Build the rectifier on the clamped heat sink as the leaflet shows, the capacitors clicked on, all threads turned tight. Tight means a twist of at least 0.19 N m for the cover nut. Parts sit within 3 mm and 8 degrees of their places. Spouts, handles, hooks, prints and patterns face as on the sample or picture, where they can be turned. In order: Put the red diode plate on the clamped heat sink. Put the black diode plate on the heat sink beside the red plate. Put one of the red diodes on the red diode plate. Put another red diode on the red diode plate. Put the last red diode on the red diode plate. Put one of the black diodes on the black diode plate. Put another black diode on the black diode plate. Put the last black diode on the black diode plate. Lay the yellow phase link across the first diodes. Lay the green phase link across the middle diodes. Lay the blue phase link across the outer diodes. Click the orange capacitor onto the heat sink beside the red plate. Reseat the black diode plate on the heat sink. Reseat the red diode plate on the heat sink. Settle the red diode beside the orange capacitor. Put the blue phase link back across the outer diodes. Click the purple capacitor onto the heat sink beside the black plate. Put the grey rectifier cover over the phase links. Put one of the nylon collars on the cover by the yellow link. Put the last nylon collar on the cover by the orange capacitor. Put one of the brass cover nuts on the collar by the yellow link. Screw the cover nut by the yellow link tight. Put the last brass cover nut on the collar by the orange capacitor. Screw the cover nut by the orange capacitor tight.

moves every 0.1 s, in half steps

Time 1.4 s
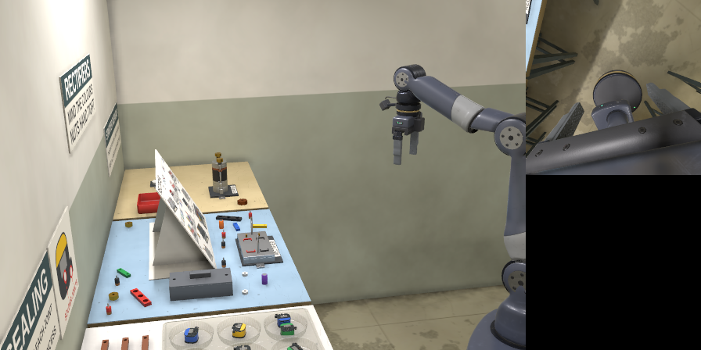C518 R600624654501600500557500582110e655591596

hold
R500498500
R500490500e500492500
R502482499e500480500
R503474501e502472499
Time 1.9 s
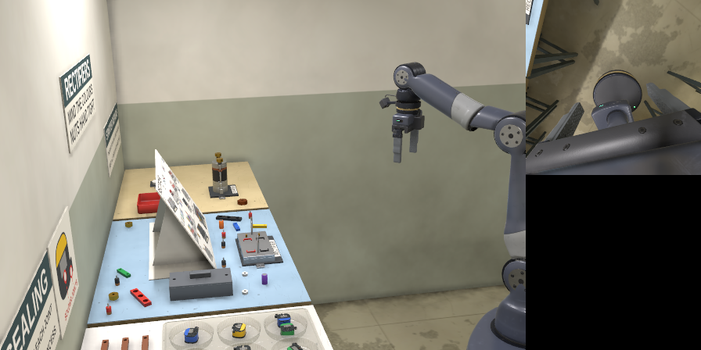C518 R600621654501600499557500582110e655589596

R503466501e500464500
R500458500e500460500
R500452500e498458501
R500448500e497458502
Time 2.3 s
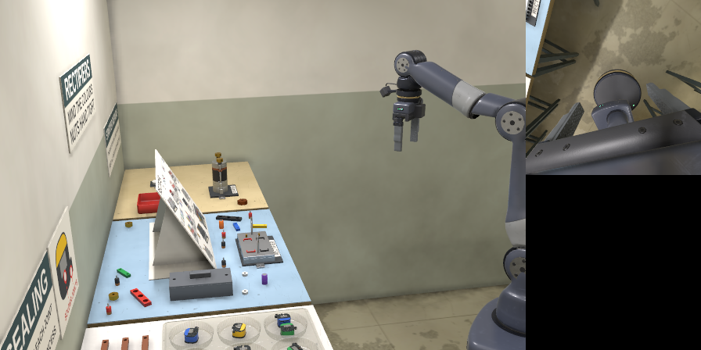C518 R600612654501600500557500582110e655580596

R503452501e498458501
R503454501e500460500
R502460499e500460500
R500462500e500460500
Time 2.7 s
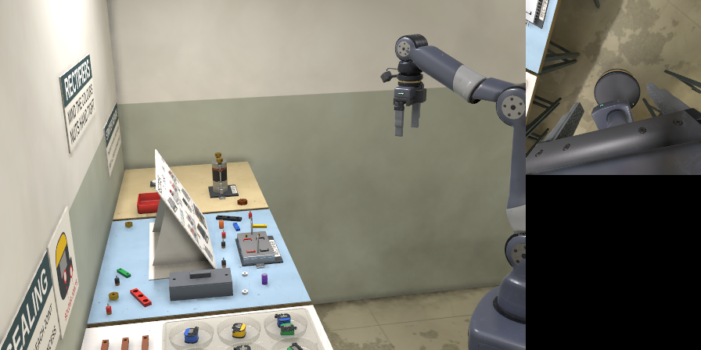C518 R600602654501600500557500582110e654571597

R502458499e500460500
R502458499e500460500
R502462499e502460499
R501460502e500460500
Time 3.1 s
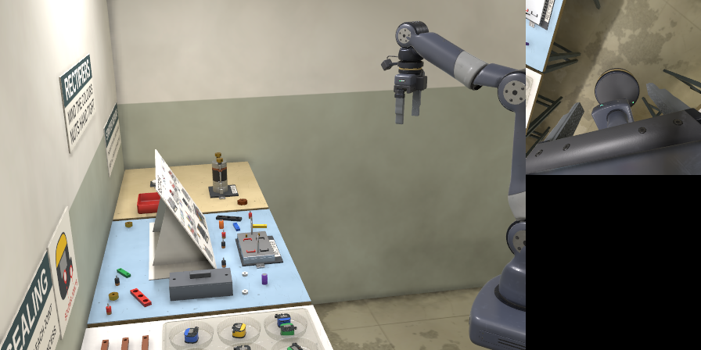C518 R600593654501600499557500582110e654562597

R501460502e500460500
R500462500e500460500
R502458499e500460500
R502460499e500460500
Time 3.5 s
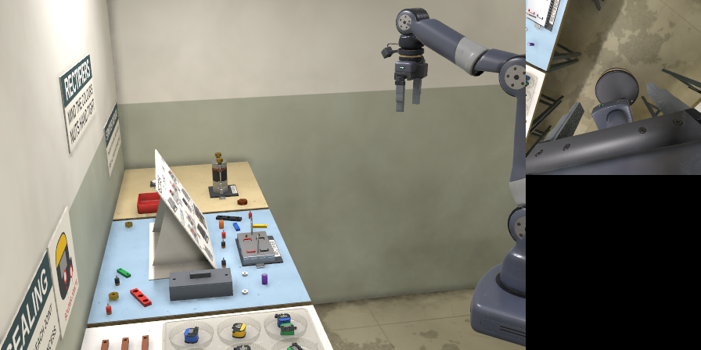C518 R600584654501600499557500582110e654554597

R503462501e502460499
R503460501e500460500
R502458499e500460500
R500460500e500460500
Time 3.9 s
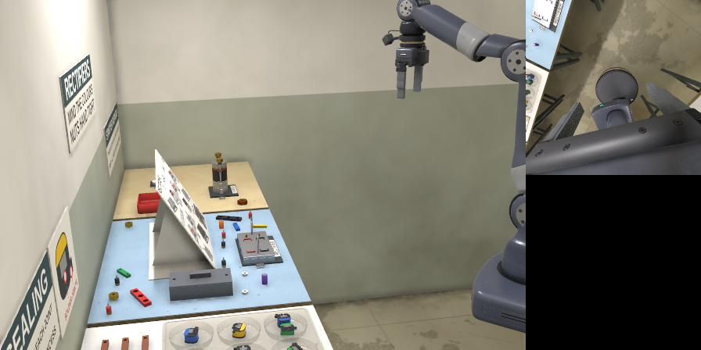C518 R600576654501600499557500582110e654545597

R500462500e500460500
R501460502e500460500
R502456499e500458500
R502458499e502458499
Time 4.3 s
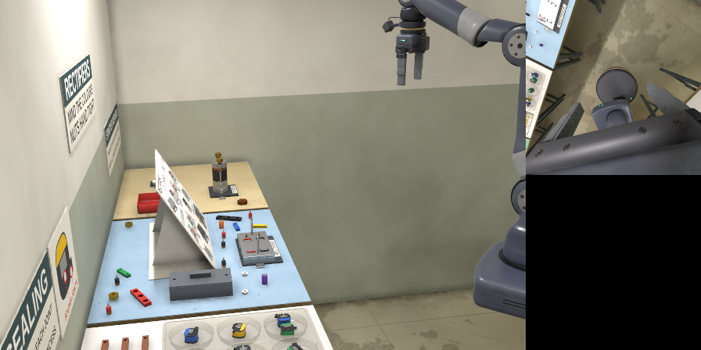C518 R600568655501600500557500582110e654536597

R502458499e500458500
R501460502e500460500
R501462502e500460500
R502466499e503458498
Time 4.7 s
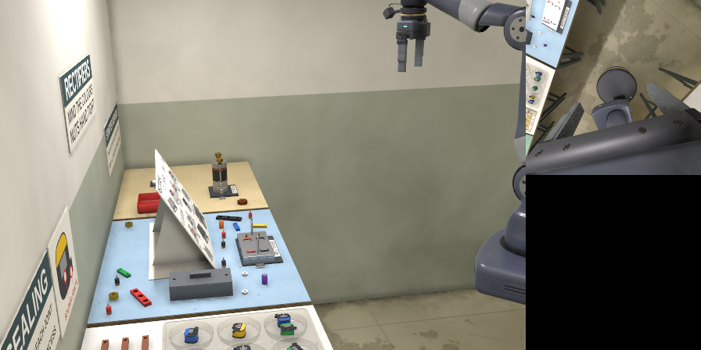C518 R599558655501600500557500582110e654526597

R502474499e504462495
R502480499e502474499
R501490502e500490500
hold
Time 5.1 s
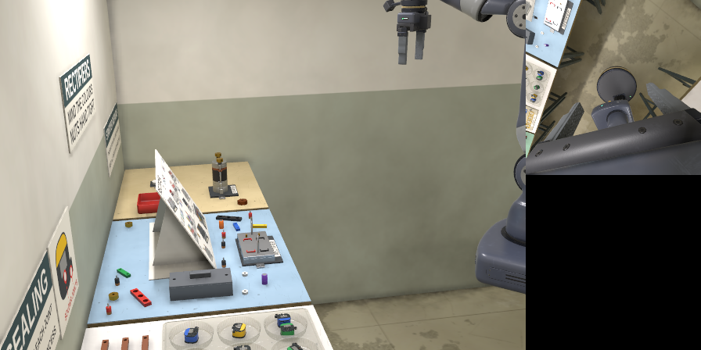C518 R600554654501600500557500582110e655521596

hold
hold
R502498499
B504498504
B511494509
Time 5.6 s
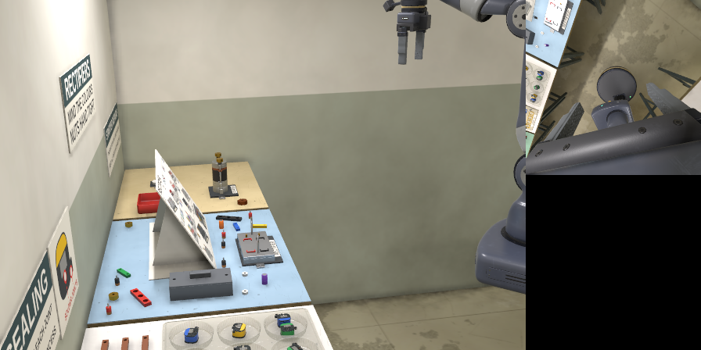C518 R599554654501600500556500583110e655521597

B518491516
B524488522
B531484527
B537481533
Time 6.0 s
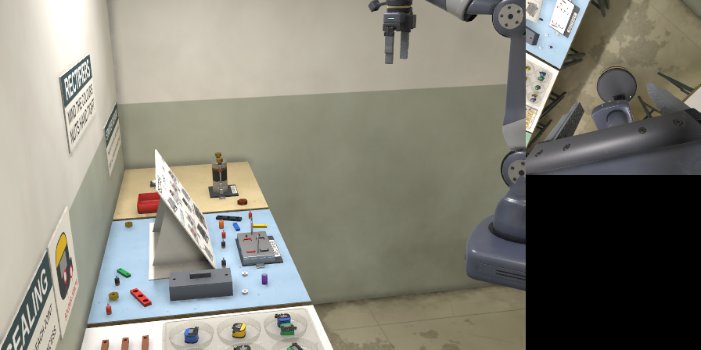C518 R589554659501600500551500586110e648521605

B543479538
B548477542
B553475546
B555474549
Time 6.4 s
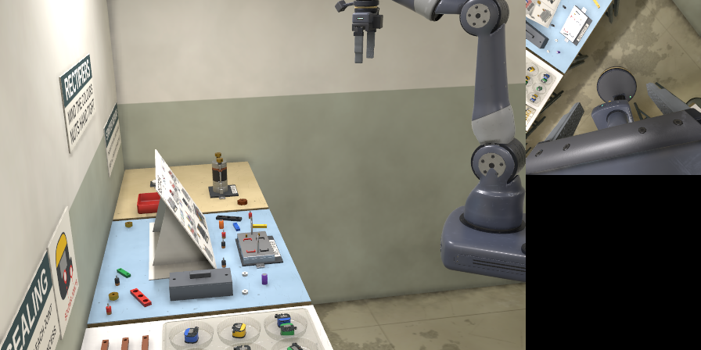C518 R567554667501600500540500592110e632521621

B559472552
B561471554
B562471555
B563470556
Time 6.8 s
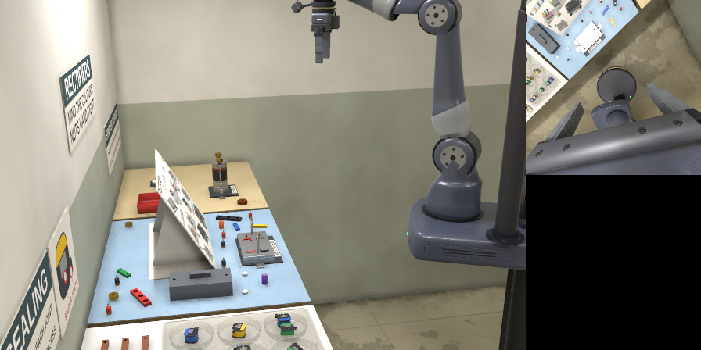C518 R537554673501600500524500597110e610521638

B563470555
B563471555
B561472553
B558473551
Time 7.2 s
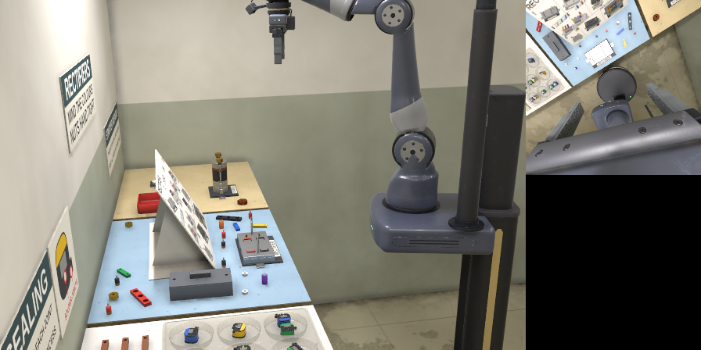C518 R506554673501600500507500600110e584521651

B555474549
B549476544
B545478540
B539480535
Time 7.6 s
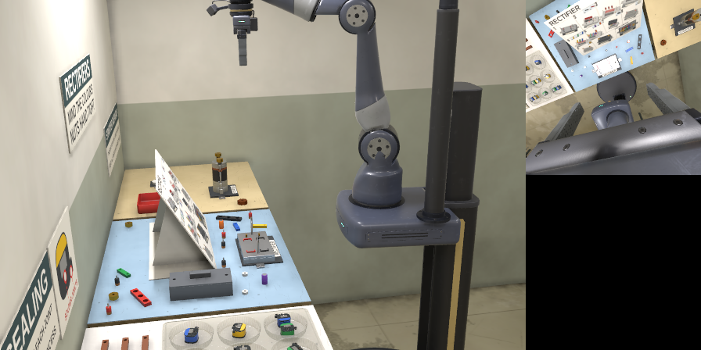C518 R481554670501600500493500600110e561521658

B534483530
B528486525
B521489519
B515492513
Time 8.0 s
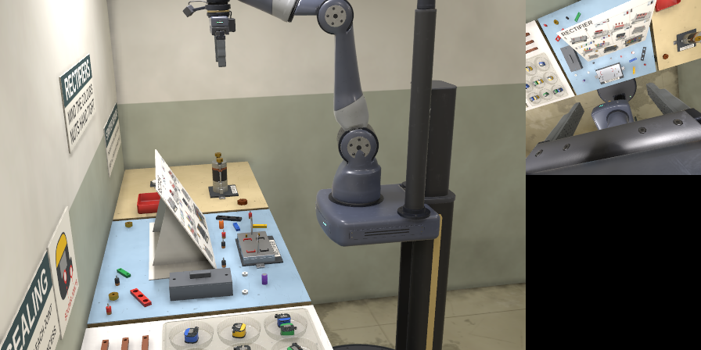C518 R467554666501600500485500599110e548521661

B508496507
hold
hold
hold
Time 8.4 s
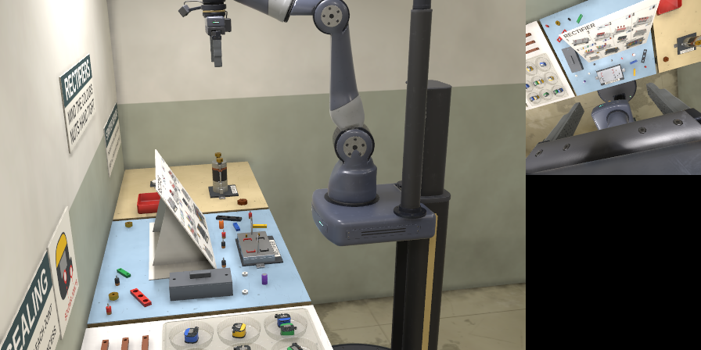C518 R466554665501600500484500599110e546521661

hold
hold
R499504496500502500500
R498514487500506500500
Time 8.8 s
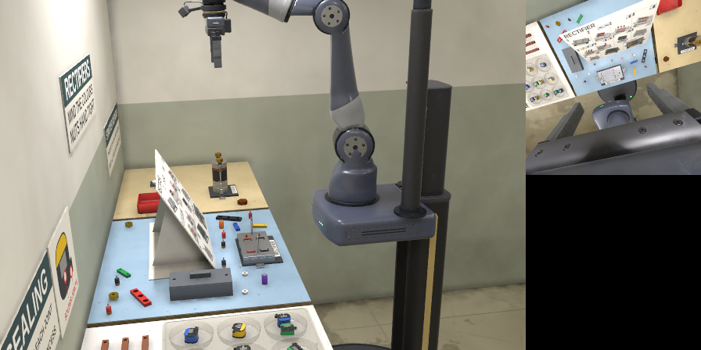C518 R465554664501600500485500599110e546521661

R494534473500510500500
R492552462500514500460
R487570451500520500460
R484582443498522501460
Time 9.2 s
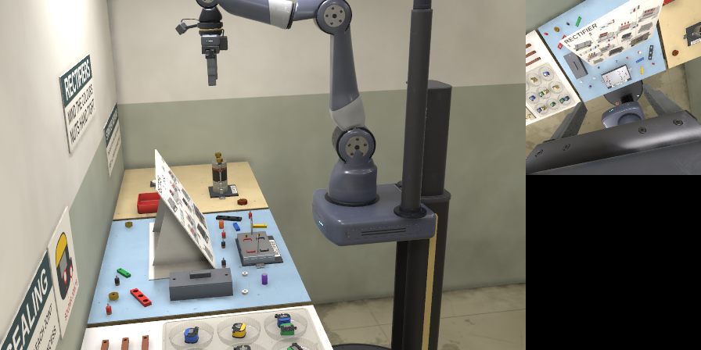C518 R463568655501600501498499600094e546521660

R482588440498522501460
R482586440498522501460
R480584437498524501460
R479582435498524501500
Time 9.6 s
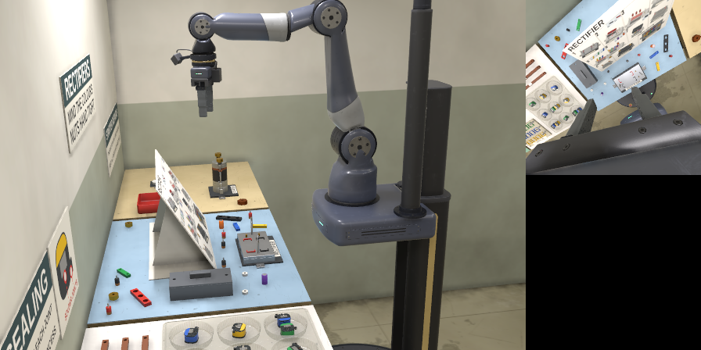C518 R459587641501600500516500599058e542522657

R477580436500522500500
R474578436500522500500
R471576435498522501500
R470578436498522501500
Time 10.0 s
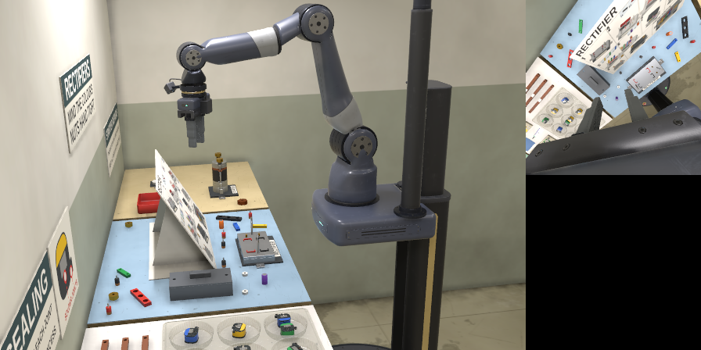C518 R453605627501600500532499595040e532525652

R468578437498522501500
R465578437498522501500
R464576438498522501500
R463576440498520501500
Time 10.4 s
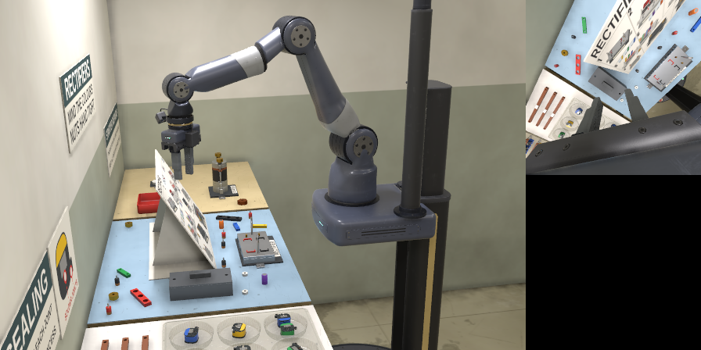C518 R445622612501600500548500588040e519532644

R460578443498520501500
R456578445498522501500
R455578450500522500500
R452582453500520500500
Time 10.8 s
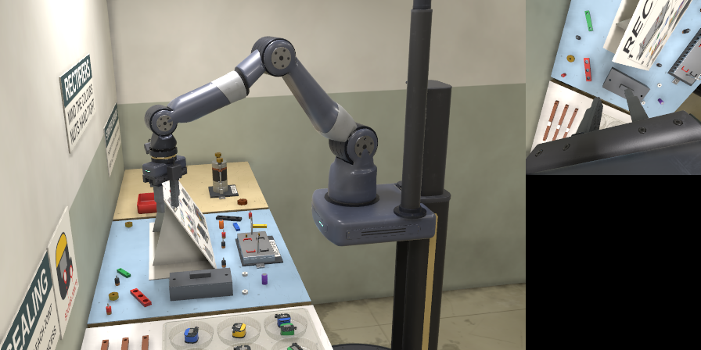C518 R435640600501600500562499579040e506544634

R451582458498520501500
R451582463499522503500
R452584467499522503500
R451588470498520501500
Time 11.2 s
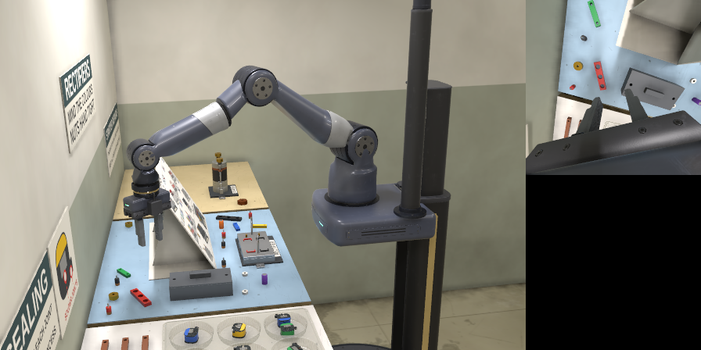C518 R424660592501600500574499568040e493562627

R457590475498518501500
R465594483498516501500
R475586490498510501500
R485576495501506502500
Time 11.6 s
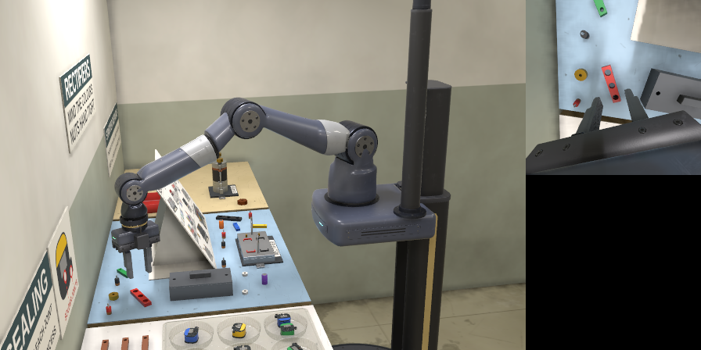C518 R416680588501600500580499560040e485582623

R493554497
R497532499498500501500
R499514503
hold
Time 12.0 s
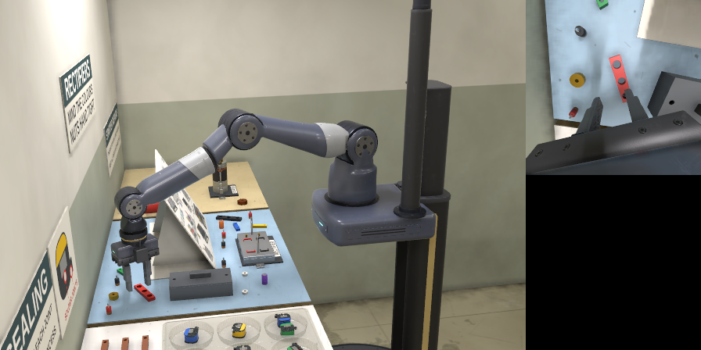C518 R416687587500600500581500559040e483589622

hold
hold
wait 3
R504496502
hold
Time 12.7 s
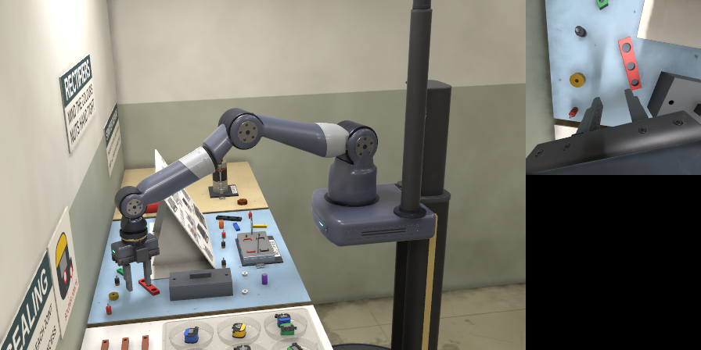C518 R416687587500600500581500559040e483589622

hold
hold
R503492508501500502500
R503488515504500502500
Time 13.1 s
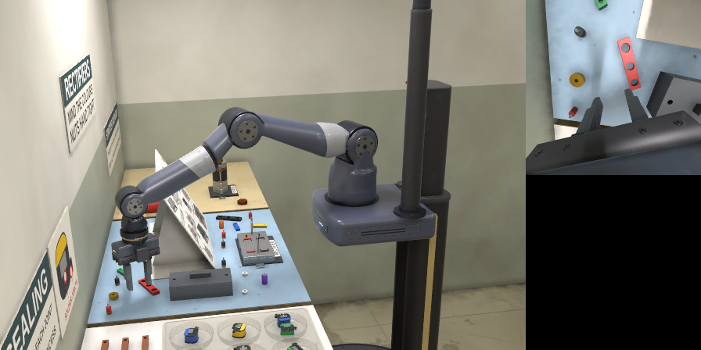C518 R416686588500600500581500559040e484588622

R508492533509500506500
R511498550514500510500
R512496554515498512500
R510496551514498510500
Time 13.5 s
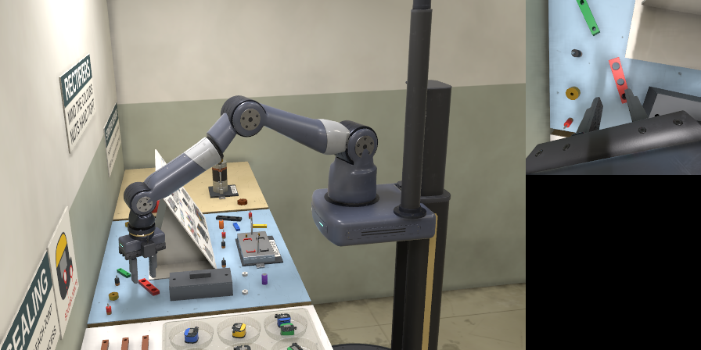C518 R418685597493599509580500560040e485580623

R507502536510500508500
R505508518505500504500
R502506506
R502502503
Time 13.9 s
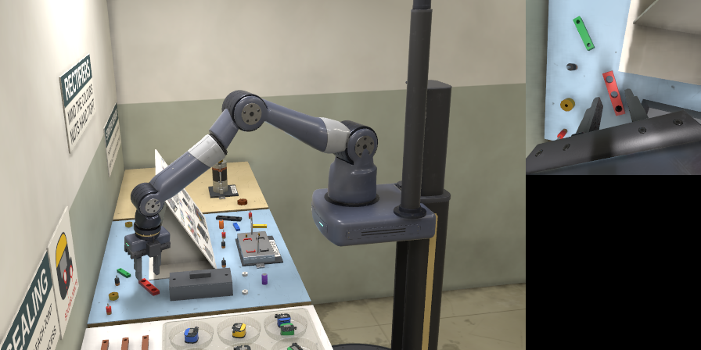C518 R419686602490599514580500560040e486578624

hold
hold
hold
R501508502
R501520502
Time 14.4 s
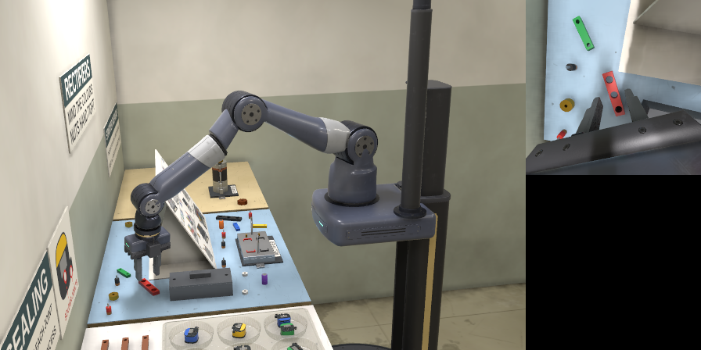C518 R419687602490599514580500560040e486578624

R501526502
R503526501
R500522500
R500518500
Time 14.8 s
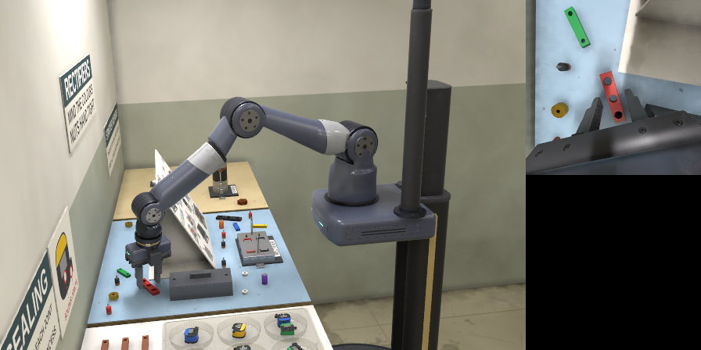C518 R419692602490599514580500560040e485582623

R501510502
hold
hold
R502498503500500500460
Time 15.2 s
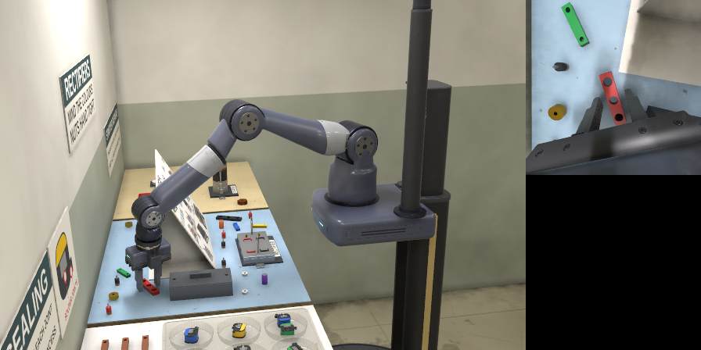C518 R419695602490599514580500560040e484583623

hold
hold
hold
hold
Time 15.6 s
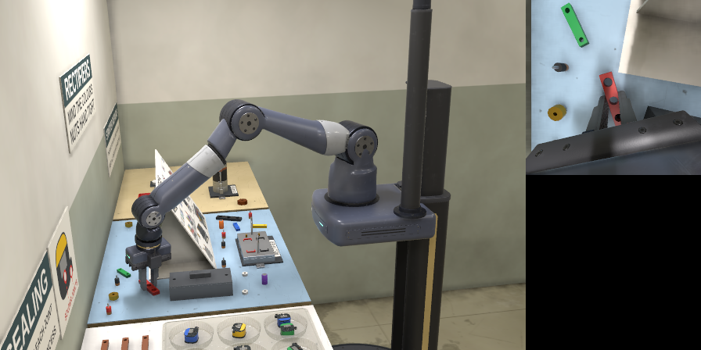C518 R419695602490599514580500560019e484583623

hold
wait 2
R503488501
R503474501
R510454501500502500500
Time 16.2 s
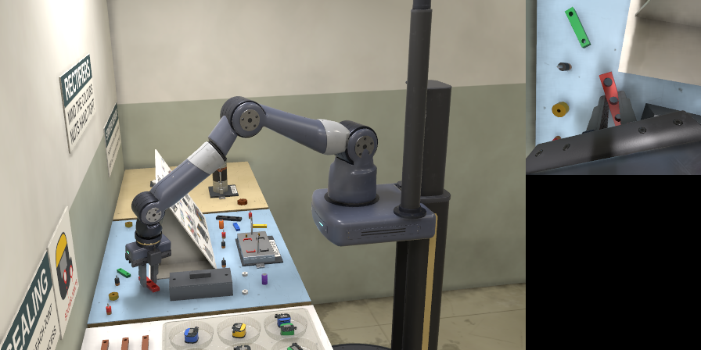C518 R419692602490599514580500560019e485581623

R522440497500504500500
R544432495500510500500
R568436494500518500500
R587450493500522500500
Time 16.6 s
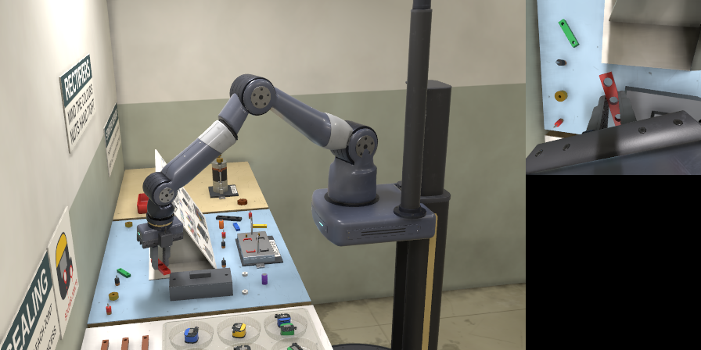C518 R430677600491598515586500552019e492567623

R597466494499522498500
R600478499499520498500
R602486509499518498500
R598492524499516498500
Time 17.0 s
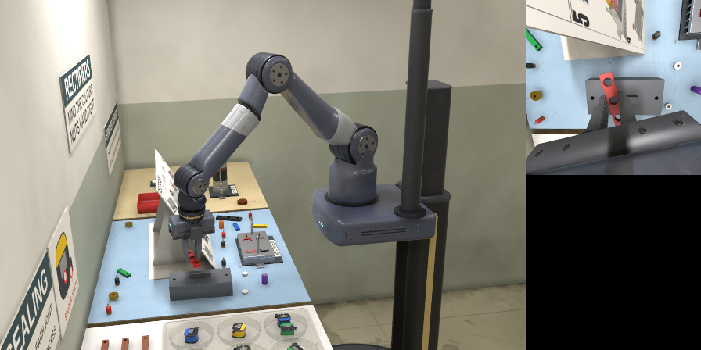C518 R452673601493599515592500538019e503553623

R593498539499514498500
R581506557499512498500
R568510575500514500500
R552514586502516499500
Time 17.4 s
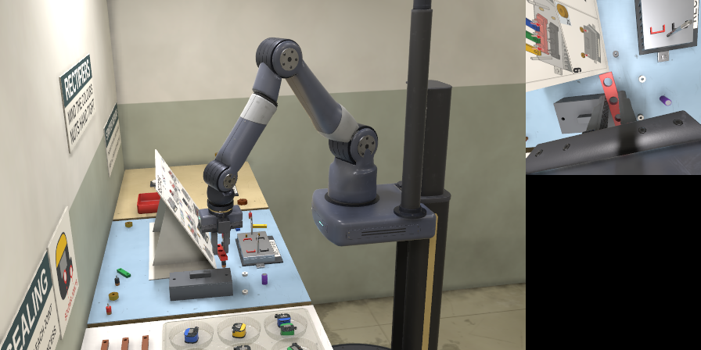C518 R469675614495599516596500528019e509544627

R542518592503516501500
R536520598503514501500
R535518597503512501500
R536516594502510499500
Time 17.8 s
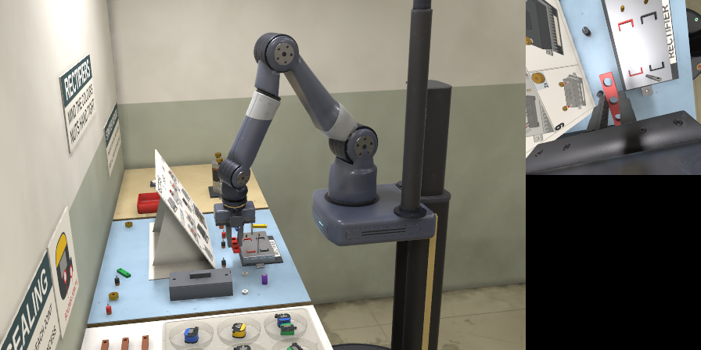C518 R476678632497598517598500519019e508542636

R538516590500508500500
R538516580
R536518565
R523518542
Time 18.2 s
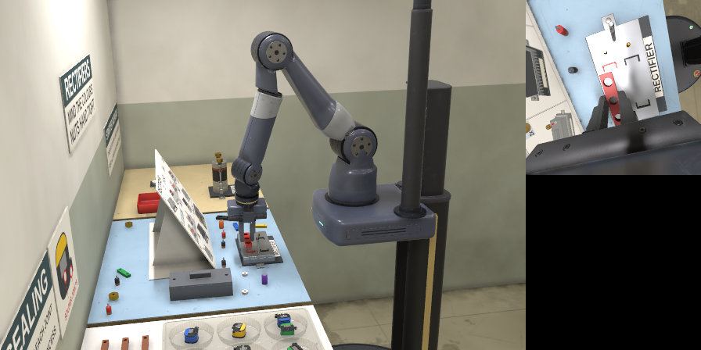C518 R485683650497599517599500516019e505542645

R512516521
hold
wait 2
R501500502
hold
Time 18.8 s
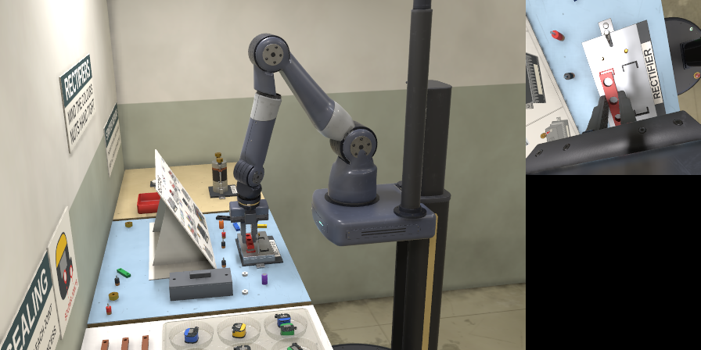C518 R486685652497598517599500516019e503543646

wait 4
R498500501
hold
hold
hold
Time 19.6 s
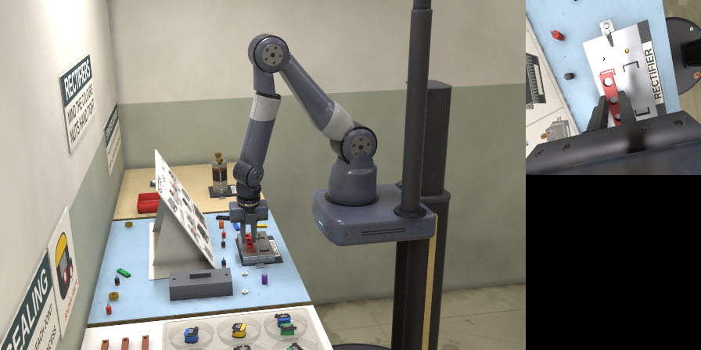C518 R486685652497598517599500516019e503544646

R502504503
R504508502
R504506502
R501504502
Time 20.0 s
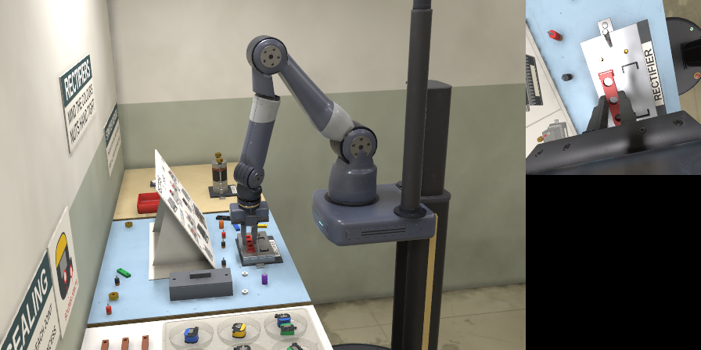C518 R486686652497598517599500516019e501545646

hold
R500502500
R501504502
R501506502
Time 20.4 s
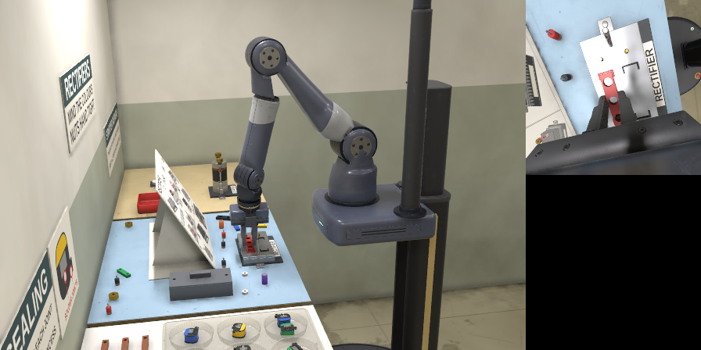C518 R486687652497598517599500516019e501545646

hold
hold
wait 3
R501498502500500500510
R501498502500500500507
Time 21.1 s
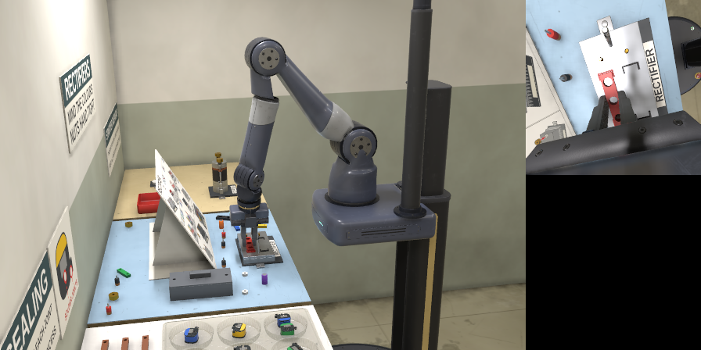C518 R486687652497598517599500516022e500546646

hold
hold
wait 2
R500492500
R499482503500498500514
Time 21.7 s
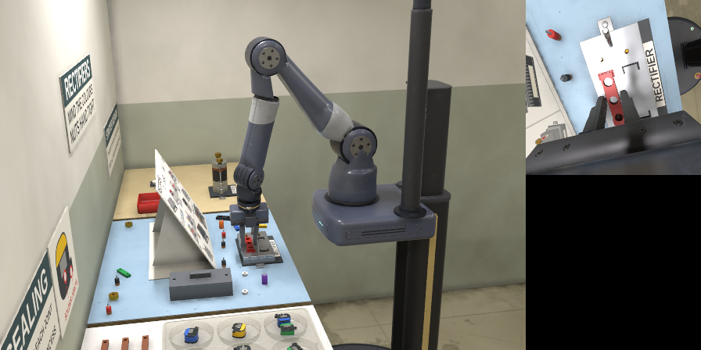C518 R486687652497598517599500516026e501545646

R492476513498492501500
R482476527497484499500
R471480543497476499500
R461482557497470499500
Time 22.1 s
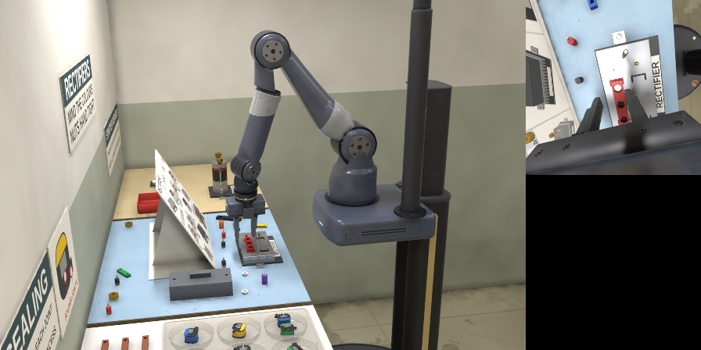C518 R482682658496599515596500527040e504541652

R461484564496466498500
R465488566496464498500
R471494572496464498500
R473498575496464498500
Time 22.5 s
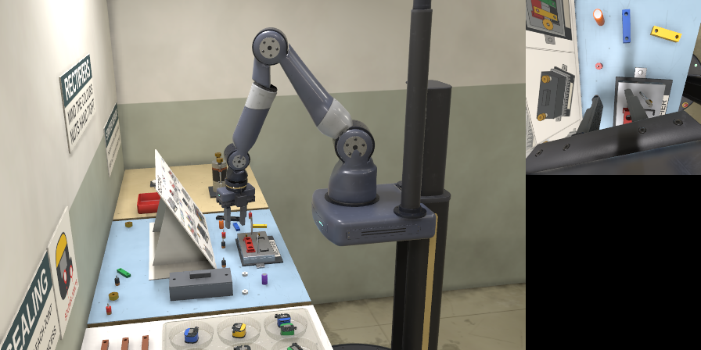C518 R474680672494599510586500551040e504541665

R477500578496464498500
R482504579498464497500
R488506580498462497500
R488508580498462497500
